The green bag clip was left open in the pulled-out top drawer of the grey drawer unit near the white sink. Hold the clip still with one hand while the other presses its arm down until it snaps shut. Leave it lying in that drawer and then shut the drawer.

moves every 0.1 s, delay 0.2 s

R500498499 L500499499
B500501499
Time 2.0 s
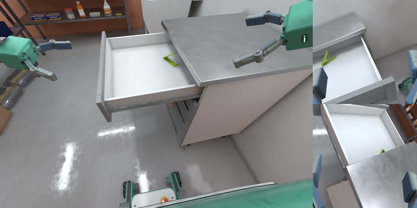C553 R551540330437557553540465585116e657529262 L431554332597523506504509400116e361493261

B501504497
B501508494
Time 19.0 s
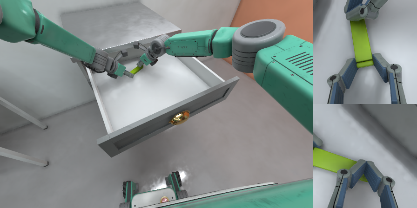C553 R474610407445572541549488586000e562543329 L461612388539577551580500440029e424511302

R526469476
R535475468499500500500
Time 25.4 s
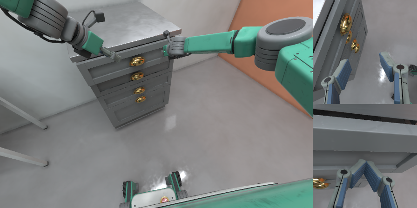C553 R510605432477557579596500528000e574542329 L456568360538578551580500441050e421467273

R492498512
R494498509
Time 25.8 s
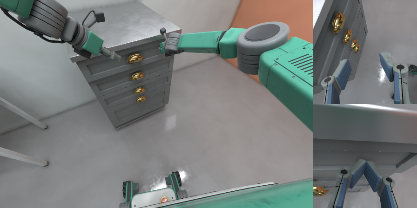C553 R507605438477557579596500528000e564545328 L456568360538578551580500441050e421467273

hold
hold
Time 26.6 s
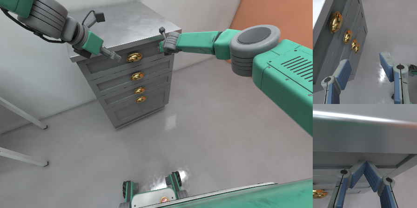C553 R506605439477557579596500528000e562546328 L456568360538578551580500441050e421466273

hold
hold
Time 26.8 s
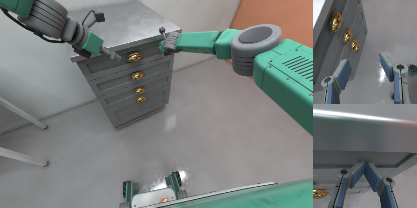C553 R506605439477557579596500528000e563545328 L456568360538578551580500441050e421466273

R509497483499500500540 L500498499500500500540
R517495468498500500540 L500498499500500500540
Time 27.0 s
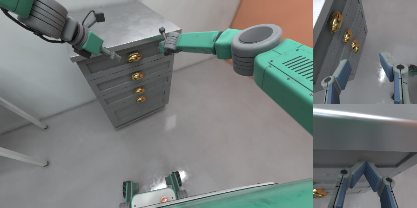C553 R506605438477557579596500528000e563545328 L456568360538578551580500441050e421466273

R524489457497500499540e556479498 L501498498500500501540
R525485452494500498540 L500499498500500501540
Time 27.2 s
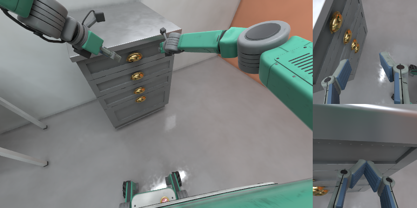C553 R510604433478558578596500528000e573541328 L456568360538578550580500440054e422466272

R525480454491500497540 L500499499500499500540
R522479458489500497540 L499499499500499499526
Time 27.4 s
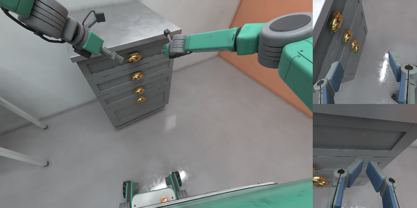C553 R513603425478560577596499528020e579540328 L456569360537578550580500440087e422467273

R516481466490500497540 L499498499501500500500
R511486475493500498540
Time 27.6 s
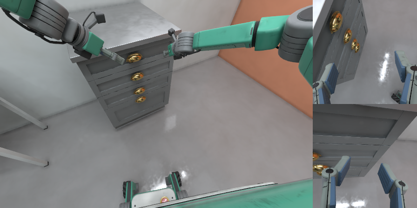C553 R519598414479566572596500528062e592530326 L455569360537578551581500441097e421467273

R506492487496500499529 L499499499500500500500
hold
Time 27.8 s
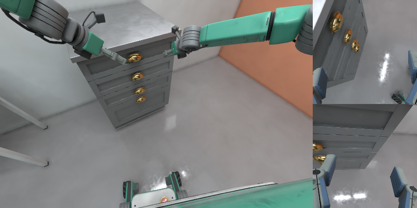C553 R521596410480570569596500528100e595528325 L455569360537578551581500441116e421467273

R500498499499500499500
hold
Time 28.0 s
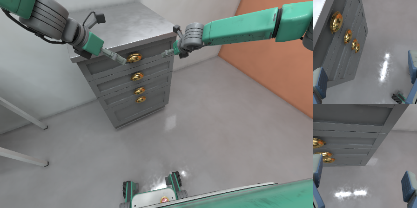C553 R523595408480571567596500528116e597526324 L455569361537578551581500441116e421467273

hold
R499498498
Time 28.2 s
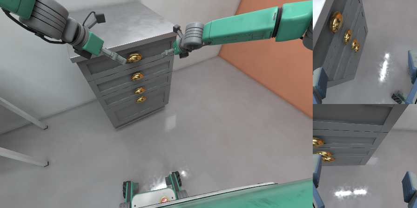C553 R523595408481572567596500528116e597525324 L455569361537578551581500441116e421467273

hold
hold
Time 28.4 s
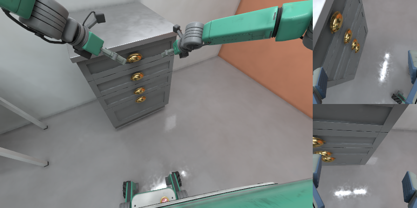C553 R523595408481572567596499528116e597525324 L455569361537578551581500441116e421467273

hold
hold
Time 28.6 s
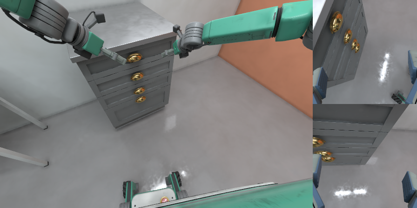C553 R523595408481572567596499528116e597525324 L455569360537578551581500441116e421467273

hold
hold
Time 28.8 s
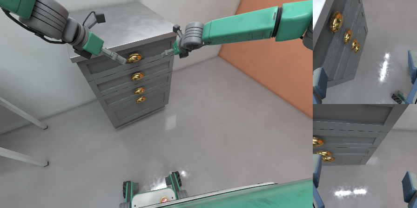C553 R523595408481572567596499528116e597525324 L455569360537578551581500441116e421467273

hold
hold
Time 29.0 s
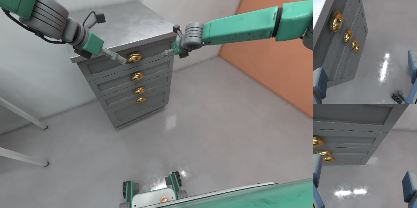C553 R523595408481572567596499528116e597525324 L455569360537578551581500441116e421467273

hold
hold
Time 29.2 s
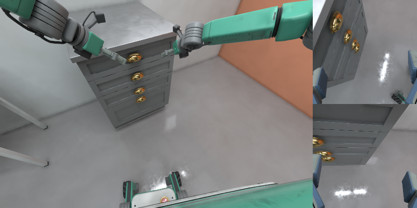C553 R523595408481572567596499528116e597525324 L455569360537578551581500441116e421467273

hold
hold
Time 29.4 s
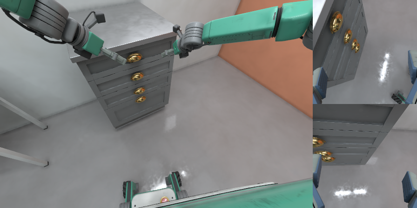C553 R523595408481572567596499528116e597525324 L455569360537578551581500441116e421467273

hold
hold
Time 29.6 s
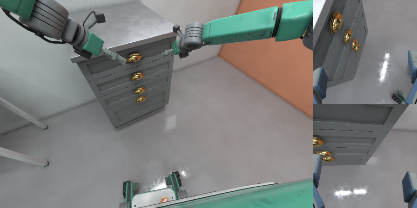C553 R523595408481572567596499528116e597525324 L455569360537578551581500441116e421467273

done
